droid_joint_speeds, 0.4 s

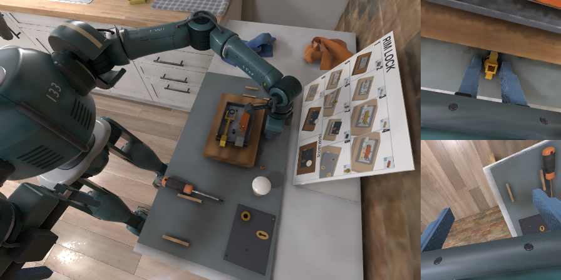R joints 110 41 -70 116 -61 111 -97, 329 -145 296, 0 1 -100, 0 100 1, 110. L joints 87 45 -96 67 -89 83 -148, 564 348 36, -1 1 -100, -17 99 1, 26. Torso joints 381. Base. Camera 577 -42 656, -27 39 -88, 89 44 -7

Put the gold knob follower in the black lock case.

[0.00, 0.00, 0.00, 0.00, 0.00, 0.00, 0.00, 0.00, -0.01, 0.01, 0.00, 0.02, -0.01, -0.02, 0.00, 1.00, 0.000, 0.000, 0.000, 0.000]
